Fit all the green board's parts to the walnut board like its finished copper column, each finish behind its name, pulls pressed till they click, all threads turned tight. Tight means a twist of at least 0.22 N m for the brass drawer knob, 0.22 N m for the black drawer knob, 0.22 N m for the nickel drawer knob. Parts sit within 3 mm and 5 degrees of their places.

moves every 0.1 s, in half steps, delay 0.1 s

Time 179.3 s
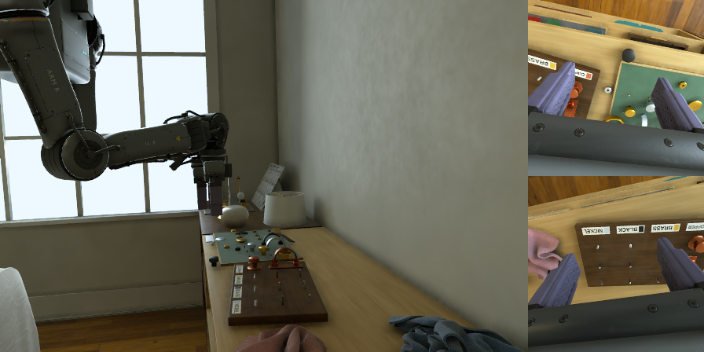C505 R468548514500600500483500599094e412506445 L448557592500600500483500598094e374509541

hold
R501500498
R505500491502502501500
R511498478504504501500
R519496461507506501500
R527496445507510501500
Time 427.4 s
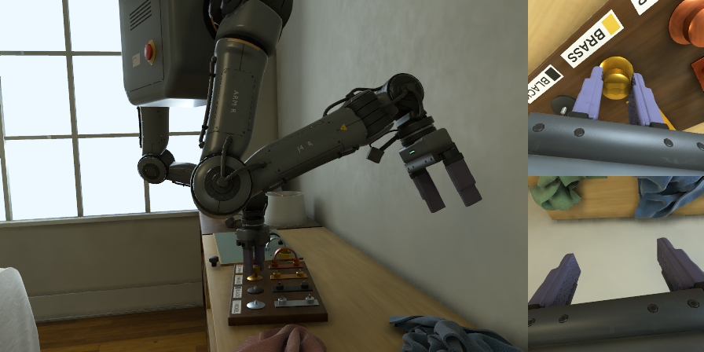C505 R584533429539590480485527595094e483520417 L491600550500600500585500553033e420518577

L501498496498606499500
L501498496498606499500
L501498496500606500500
L500498497500606500500
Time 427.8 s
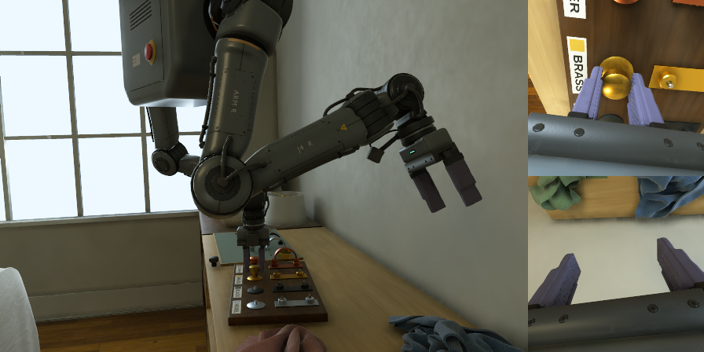C505 R584533429539590480485527595094e483520417 L491600551500600500597500474033e427513588

L498498496500606500500
L498498496500606500500
L498498496499606502500
L498498496499606502500
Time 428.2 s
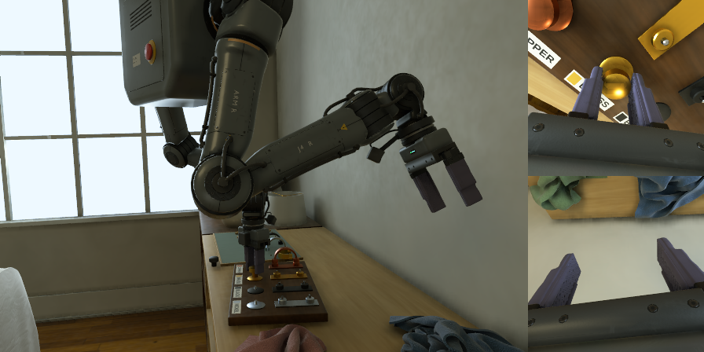C505 R584533429539590480485527595094e483520417 L492601550500600500547500412033e435507595

L497498497500606500500
L497498497500606500511
L497498497500606500500
L498498499500600500500
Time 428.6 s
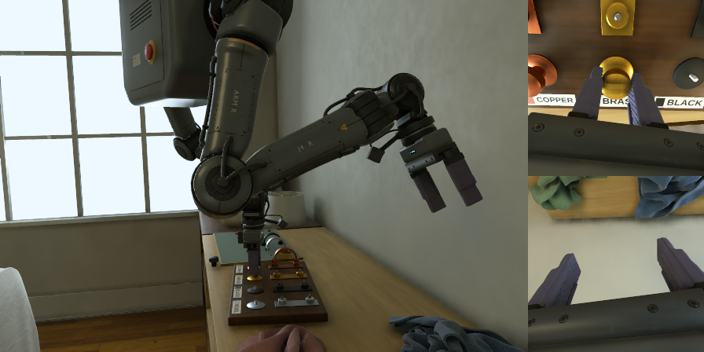C505 R584533429539590480485527595094e483520417 L492601550500600500467500406033e442501601

L498498499502562501500
L500498500
hold
hold
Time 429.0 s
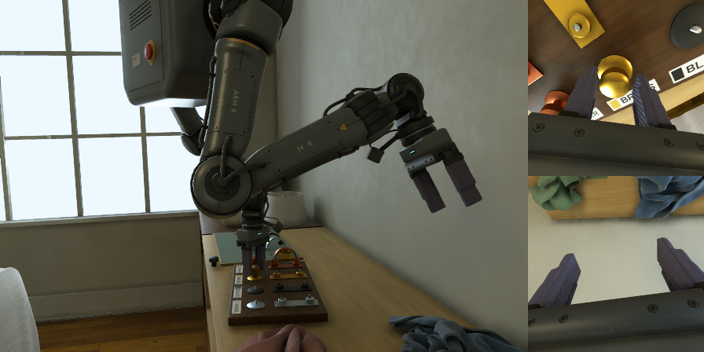C505 R584533428539590480485527595094e483520417 L491600550500600500435500424044e445500602

hold
hold
L500500500498456499500
L500500500498414499500
L498500499499400502500
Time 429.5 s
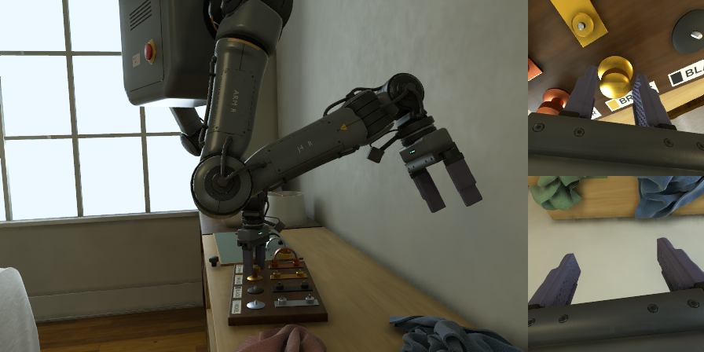C505 R584533429539590480485527595094e483520417 L491600550500600500454500411044e442502600

L500500500500398500500
L502500501500398500500
L499500502500398500500
L500500500500400500500
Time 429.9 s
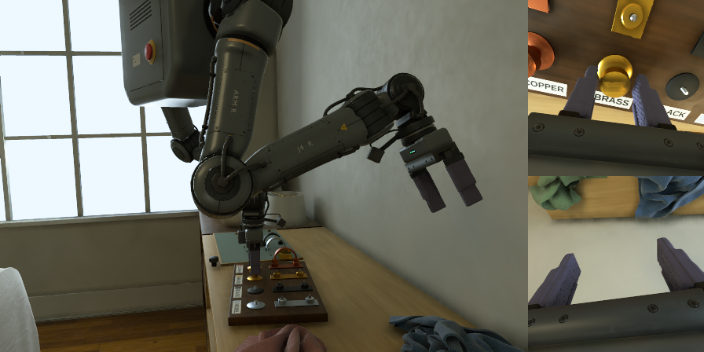C505 R584533428539590480485527595094e483520417 L491600550500600499531499405044e435507596

L501500498500400500500
L500502500502400501500e467528465
L500502500502400501500
L498500499500400500500
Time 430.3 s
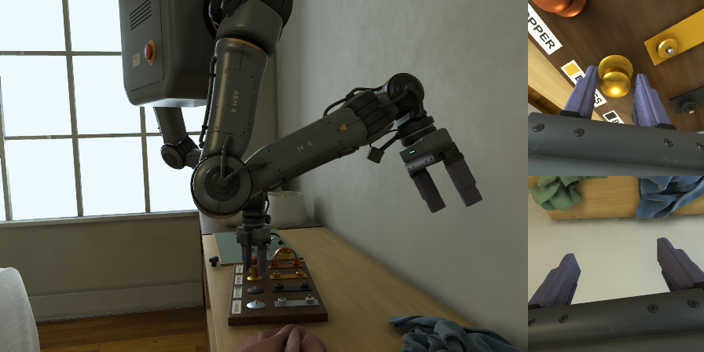C505 R584533429539590480485527595094e483520417 L491600550500600500589500454044e428512588

L500500500500398500500
L500500500500398500500
L501500498500400500500
L500500500500400500500
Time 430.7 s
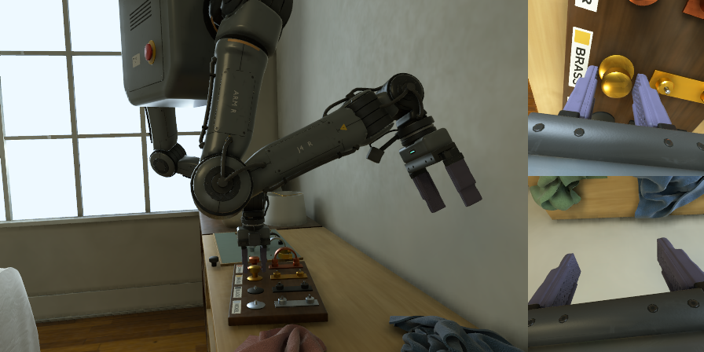C505 R584533428539590480485527595094e483520417 L491600550500600500595500530044e421517579

L500500500500400500500
L500500500503400500500
L500500500502398501500
L500500500500398500500
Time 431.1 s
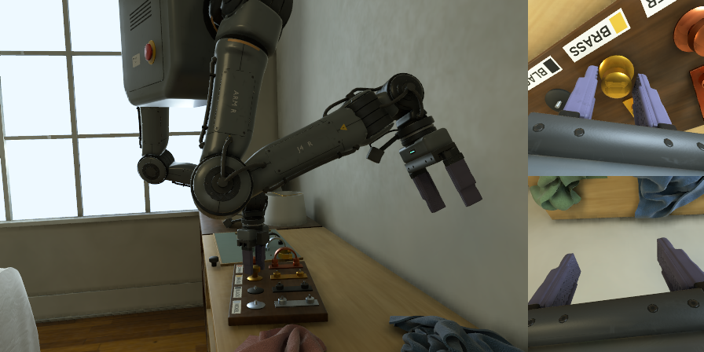C505 R584533429539590480485527595094e483520417 L491600550500600500546500589044e414521566

L500500500501400498500
L500500500501400498500
L500500500500400500500
L501498498500400500500
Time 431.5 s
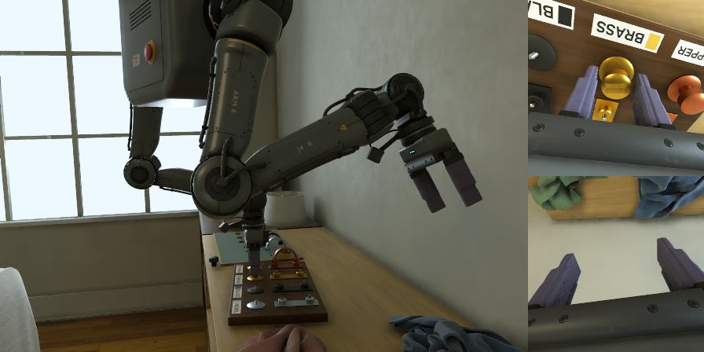C505 R584533429539590480485527595094e483520417 L491601550500600500470500595044e408523553

L503498500501402498500
L500500503503402500500
L500500500500400500500
L501500498500400500500
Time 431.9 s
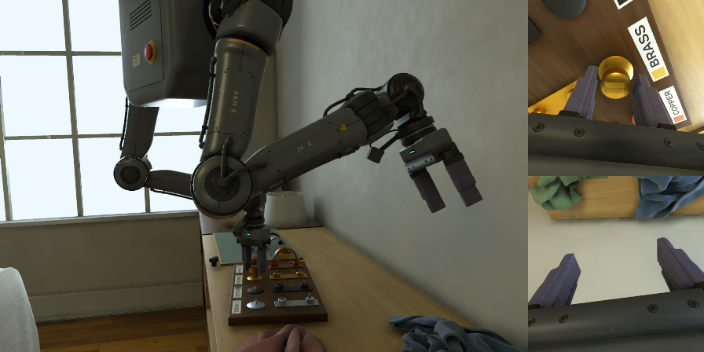C505 R584533429539590480485527595094e483520417 L491600550500600500411500546044e405522544

L501500498501400498460
L500500503503400500460
L499500502500408500460
L498500499500444500500
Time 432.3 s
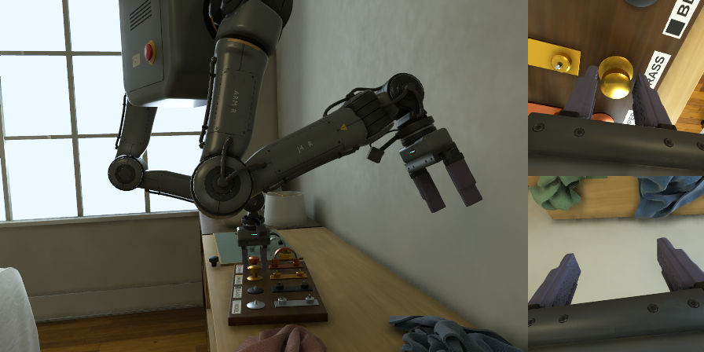C505 R584533429539590480485527595094e483520417 L491600550500600500404500471044e405522539

L500500500502482501460
L498500499502500501490
L498500499500502500490
L498500499500502500490
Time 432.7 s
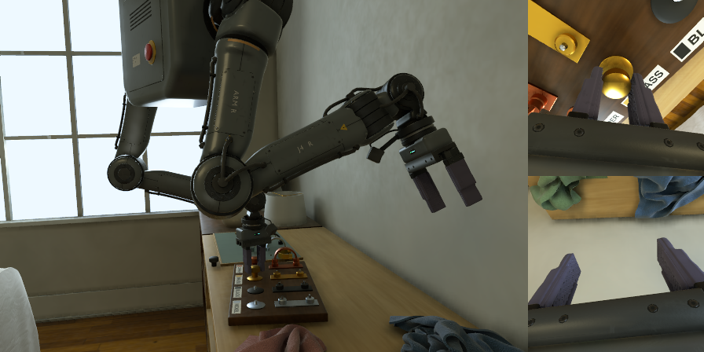C505 R584533429539590480485527595094e483520417 L491600550500600500411500455033e405522538

hold
hold
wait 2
L500500500500546500500
L500500500500590500500
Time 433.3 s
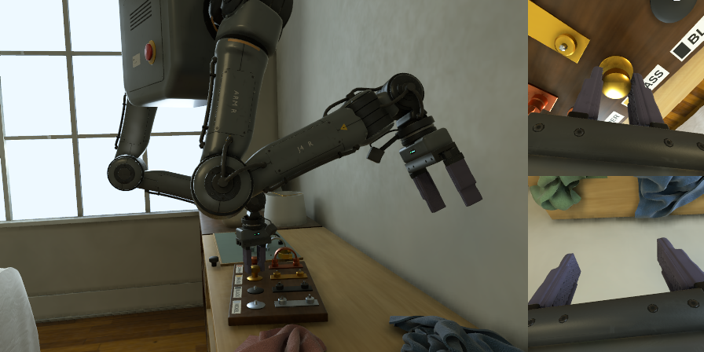C505 R584533429539590480485527595094e483520417 L491600550500600500408500460033e404522539

L500500500500604500500e499500533
L500500500500606500500
L500500500500604500500
L500500500500600500500
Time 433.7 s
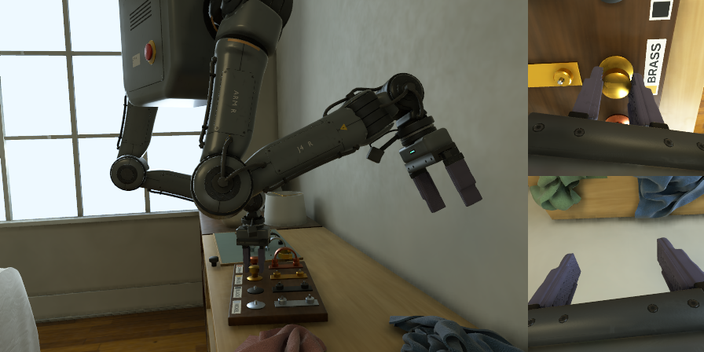C505 R584533429539590480485527595094e483520417 L491600550500600500408500538033e405522546

L500500500500576500500
L500500500500548500500
L500500500500536500500
L500500500500534500500
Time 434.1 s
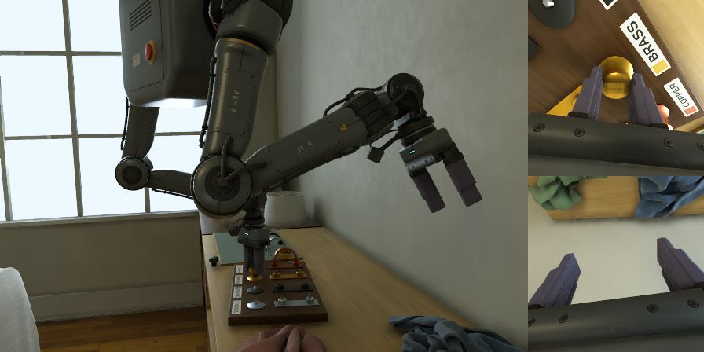C505 R584533429539590480485527595094e483520417 L491600550500600500439500579033e407523550

L500500500500534500500
L500498500500534500500
L500498500500534500500
L500498500500534500500e508500525
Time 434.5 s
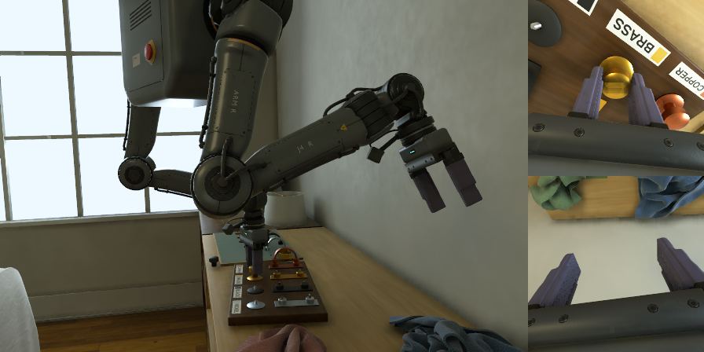C505 R584533429539590480485527595094e483520417 L491600550500600500462500593033e408523552

L500498500500536500500
L500498500500536500500
L501498498500534500500
L501498498500538500500
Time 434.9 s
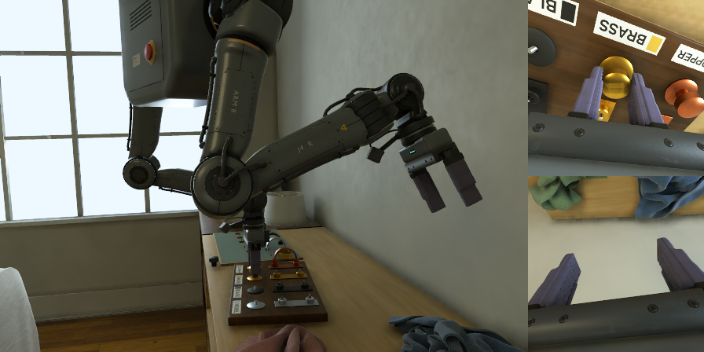C505 R584533429539590480485527595094e483520417 L491600550500600500489500599033e410522557

L501498498500566500500
L501498498500592500500
L501498498498602499500
L501498498498604499500
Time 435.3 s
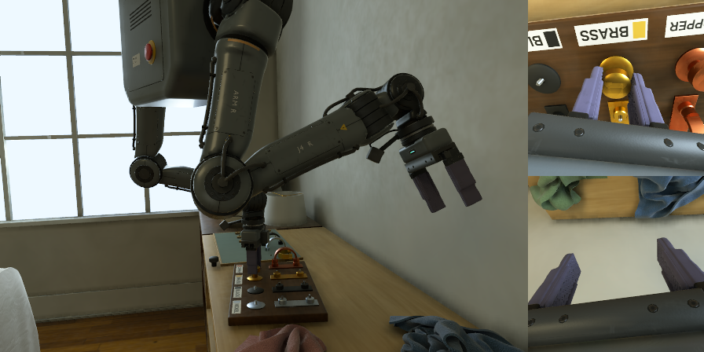C505 R584533429539590480485527595094e483520417 L491600550500600500543500590033e415521568

L501498498500606500500
L501498498500600500500
L500498497500574500500
L500498497500546500500
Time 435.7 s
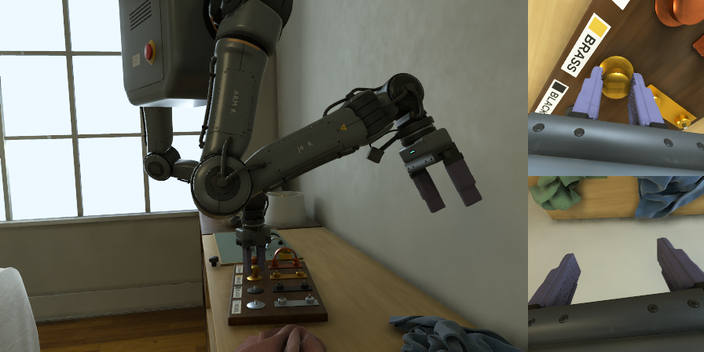C505 R584533429539590480485527595094e483520417 L491601550500600500594500535033e422517580

L500498497500536500500
L500498497500534500500
L500498497500534500500
L500498497500540500500
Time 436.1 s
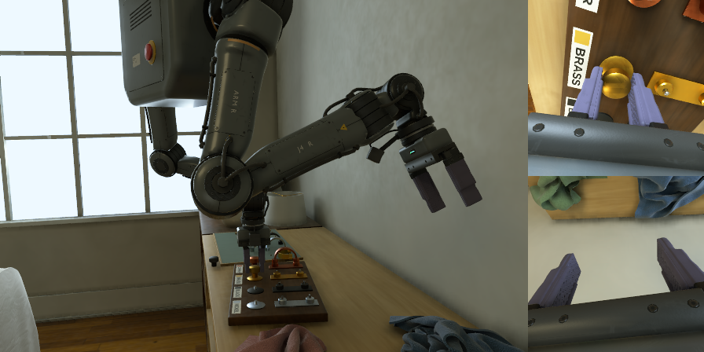C505 R584533429539590480485527595094e483520417 L491601550500600500600500506033e424515584

L500498497500566500500
L500498497500586500500
L500498497500572500500
L500498497500548500500
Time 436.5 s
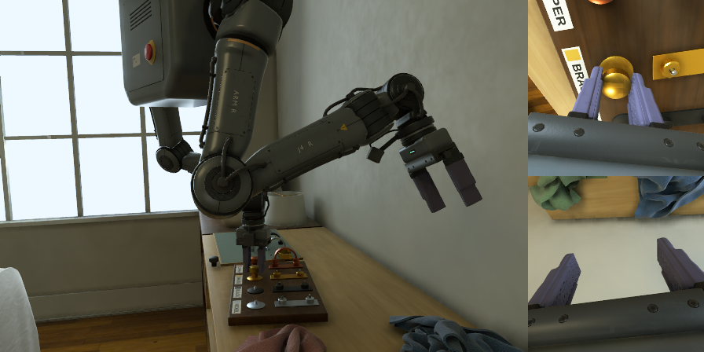C505 R584533429539590480485527595094e483520417 L491601550500600500590500456033e429511590

L500498497500536500500
L500498497500534500500
L500498497500534500500
L500498497500540500500
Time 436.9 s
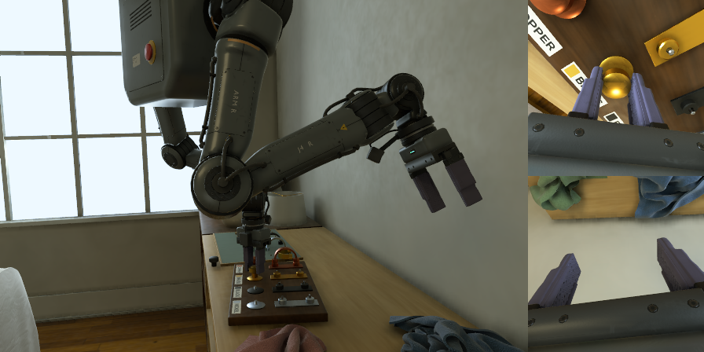C505 R584533429539590480485527595094e483520417 L491601550500600500573500432033e432509593

L500498497500564500500
L500498497500590500500
L500498497500602500500
L498498499500600500511
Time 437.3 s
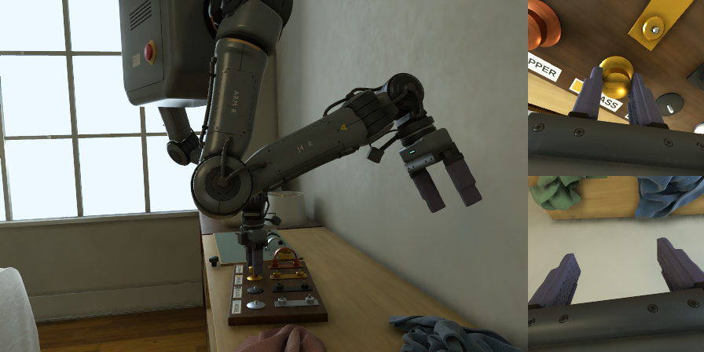C505 R584533429539590480485527595094e483520417 L491601550500600500525500403033e437505598

L498498499500576500500
L498498499500548500500
L498498499500536500500
L500498500500534500500
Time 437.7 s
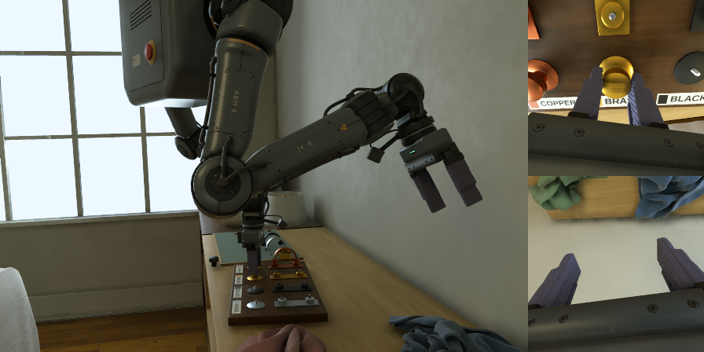C505 R584533428539590480485527595094e483520417 L491600550500600500473500404044e441502600

L502500501500534500500
L502500501500532500500
L500500500502520501500
hold
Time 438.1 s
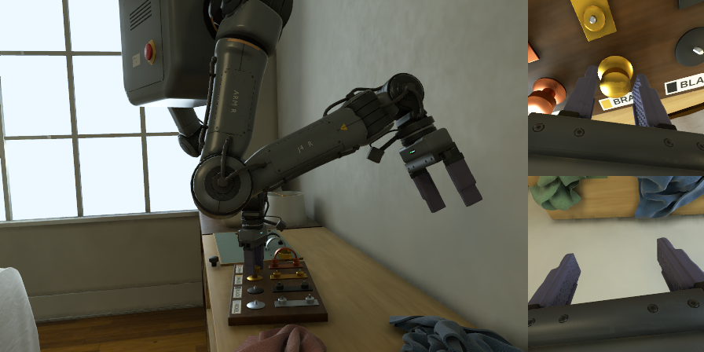C505 R584533429539590480485527595094e483520417 L491600550500600500451500413044e444501601

hold
hold
L500500500498452499500
L500500500498406499500
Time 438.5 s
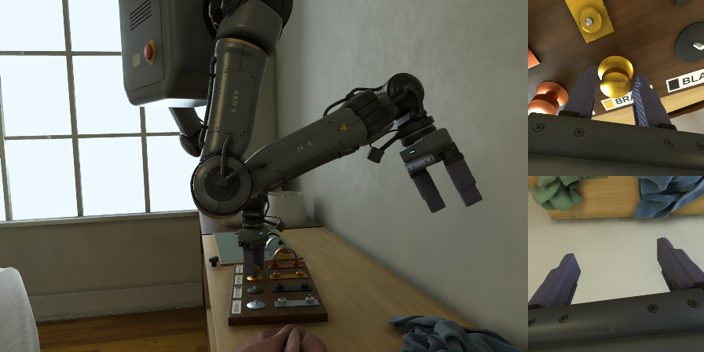C505 R584533429539590480485527595094e483520417 L491600550500600500454500411044e442501601

L497500500500394500500
L500500500500392500500
L500500500500392500500
L500500500500392500500
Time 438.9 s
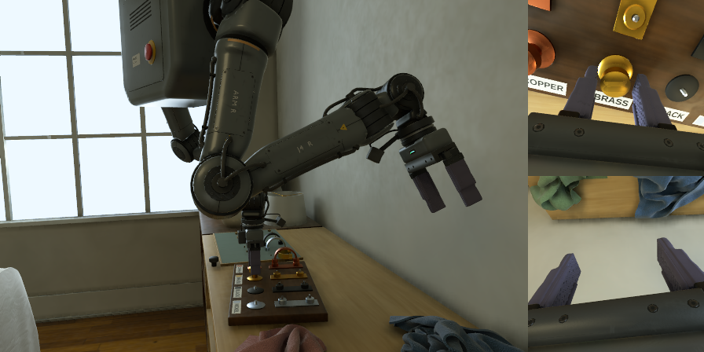C505 R584533428539590480485527595094e483520417 L491600550500600500534500406044e435507596

L500500500500392500500e464528465
L500500500500392500500
L498502499500394500500
L500500500500394500500
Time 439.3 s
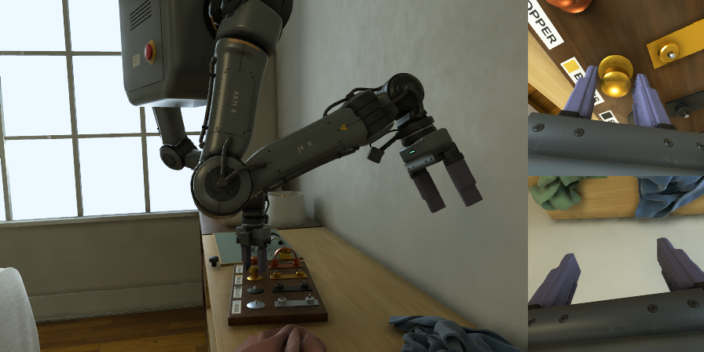C505 R584533428539590480485527595094e483520417 L491600550500600500593500462044e427513588

L500500500500392500500
L501500498500392500500
L500500500500392500500
L500500500500394500500
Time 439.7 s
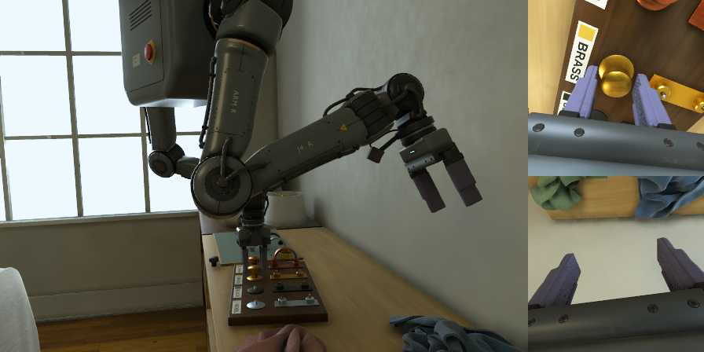C505 R584533428539590480485527595094e483520417 L491600550500600500590500543044e420518578

L500500500500394500500
L501500498500392500500
L500500500500392500500
L500500500502394501500
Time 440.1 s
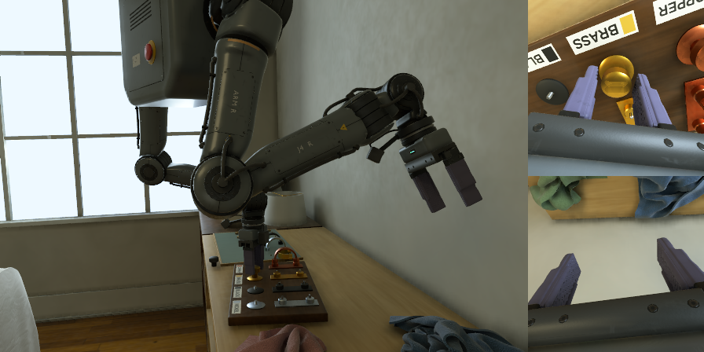C505 R584533428539590480485527595094e483520417 L491600550500600500528500596044e412522563

L500500500502394501500
L501500498501394498500
L500500500501394498500
L502498501501394498500
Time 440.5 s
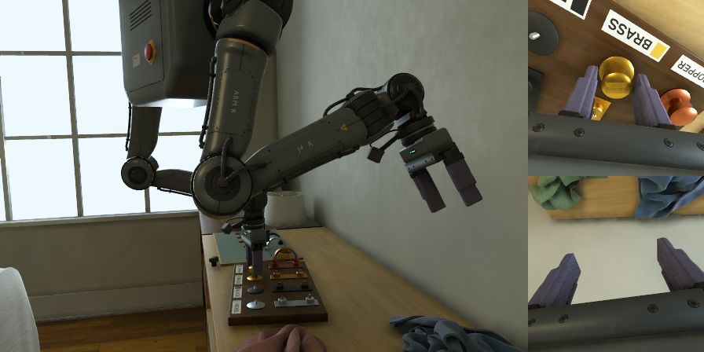C505 R584533428539590480485527595094e483520417 L491601550500600500448500585044e407523550

L502498501500394500500
L500500500500394500500
L500500500503394500500
L500500500503394500460
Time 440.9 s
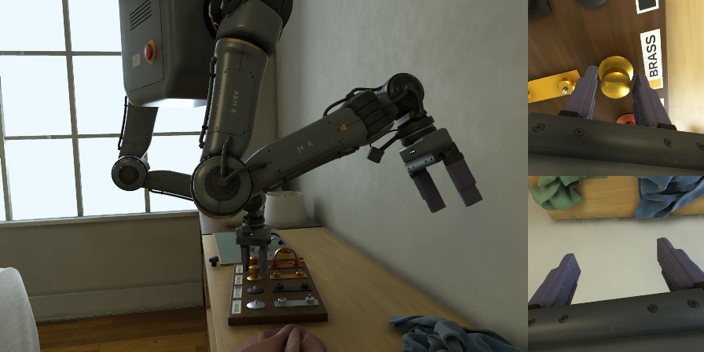C505 R584533428539590480485527595094e483520417 L491600550500600499402500519044e405522543

L500500500501394498460
L500500500500402500460
L500500500500440500500
L497500500502480501466
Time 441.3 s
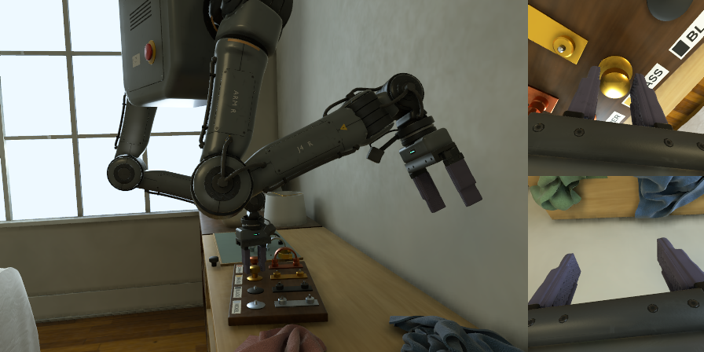C505 R584533428539590480485527595094e483520417 L491600550500600500416500446034e405522537

hold
hold
L498500499500502500500
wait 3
L498500499500544500500
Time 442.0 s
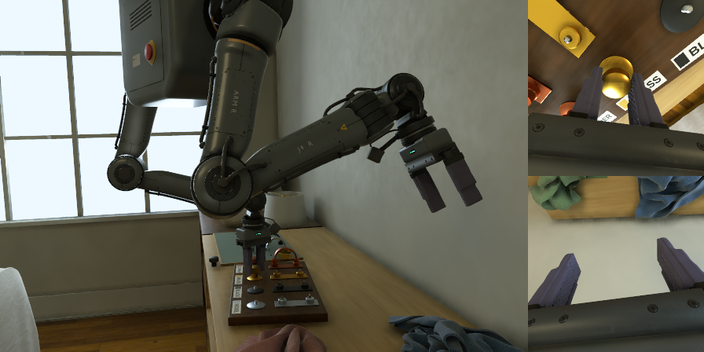C505 R584533429539590480485527595094e483520417 L491600550500600500418500443033e405522538

L500500500500588500500
L500500500500602500500e497500532
L500500500500602500500
L500500500500602500500
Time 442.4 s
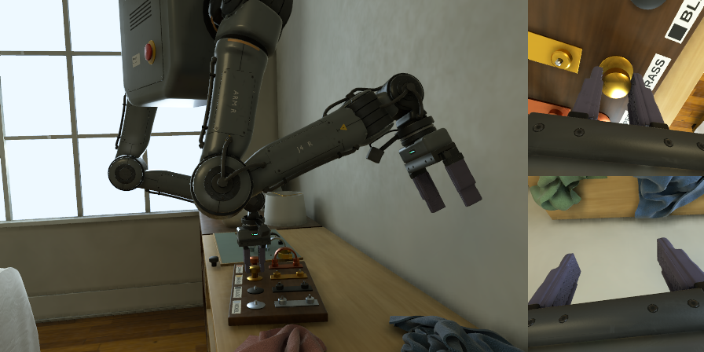C505 R584533429539590480485527595094e483520417 L491600550500600500400500502033e405522543

L500500500500600500500
L500500500500600500500
L500500500500596500500
L500500500500572500500
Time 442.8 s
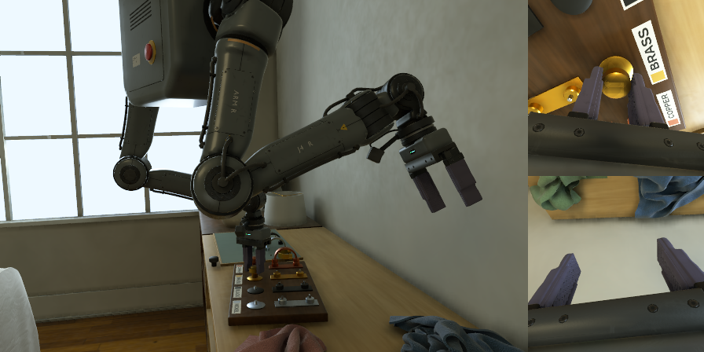C505 R584533429539590480485527595094e483520417 L491600550500600500430500571033e407523549

L500500500500546500500e510500526
L500500500500536500500
L500500500500534500500
L500500500500532500500
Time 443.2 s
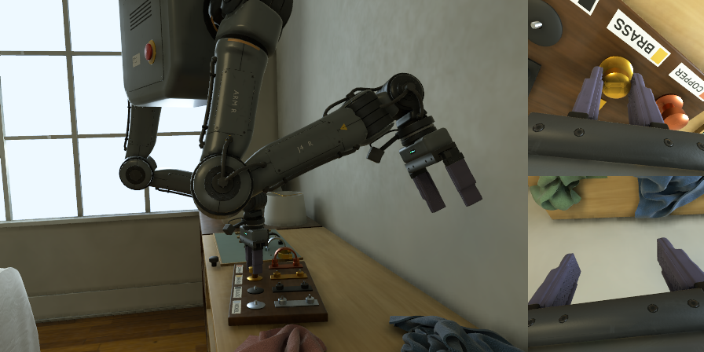C505 R584533429539590480485527595094e483520417 L491600550500600500461500592033e408523554

L501500498500538500500
L501498498500562500500
L501498498500588500500
L501498498500598500500
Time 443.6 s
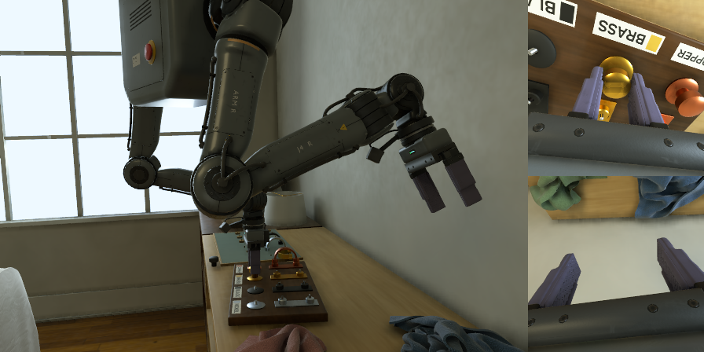C505 R584533429539590480485527595094e483520417 L491600550500600500501500600033e412522561

L501498498498600499500
L501498498498600499500
L501498498498600499500
L501498498500600500500
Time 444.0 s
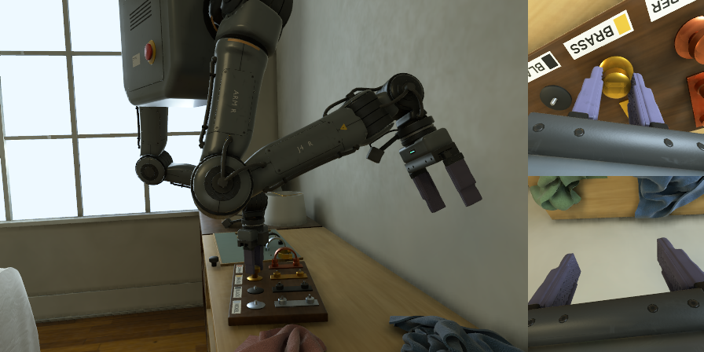C505 R584533429539590480485527595094e483520417 L491600550500600500571500570033e418519575

L501498498500600500500
L500498497500600500500
L500498497500596500500
L500498497500572500500
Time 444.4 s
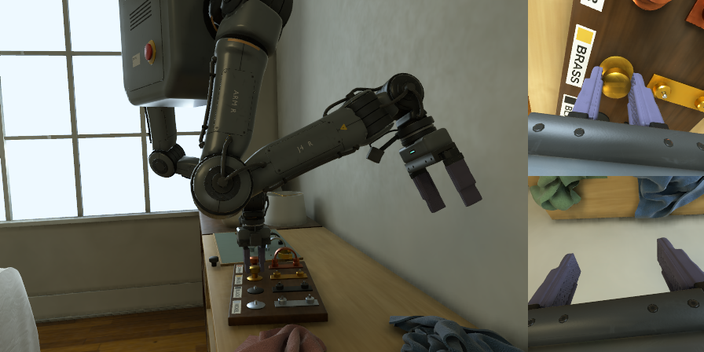C505 R584533429539590480485527595094e483520417 L491601550500600500600500502033e425514586

L498500499500464500500
hold
hold
hold
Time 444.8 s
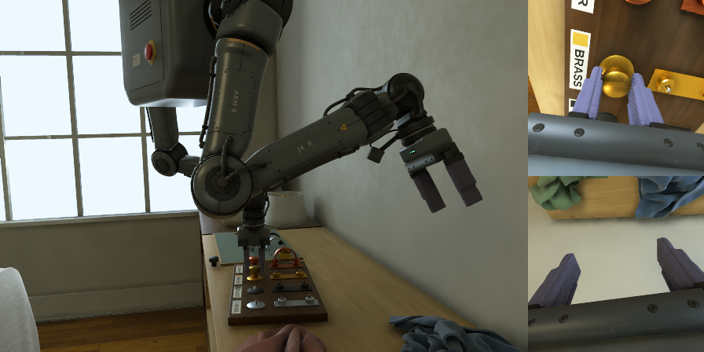C505 R584533428539590480485527595094e483520417 L491600550500600500600500507033e424515584

hold
L500500500500512500500
L500500500500528500500
L500500500500536500500
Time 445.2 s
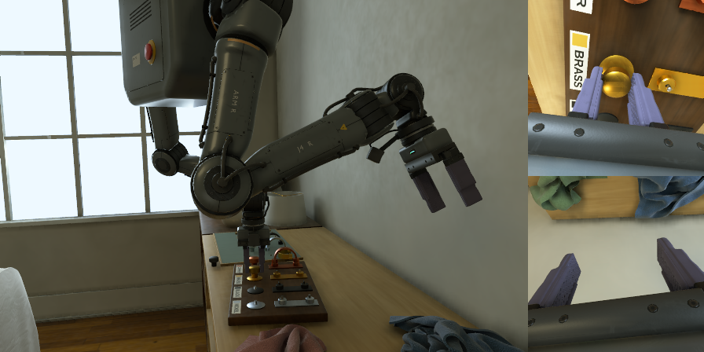C505 R584533429539590480485527595094e483520417 L491600550500600500600500498033e425514585

L500500500500538500500
L500500500500538500500
L500500500500538500500
L500500500500540500500
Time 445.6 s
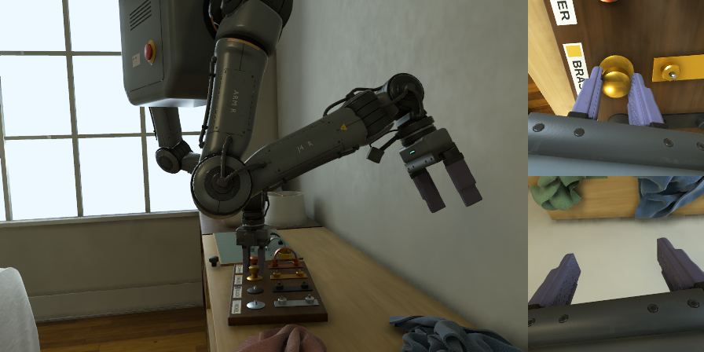C505 R584533429539590480485527595094e483520417 L491600550500600500596500471034e428513588

L500500500500538500500
L500500500500524500500
hold
hold
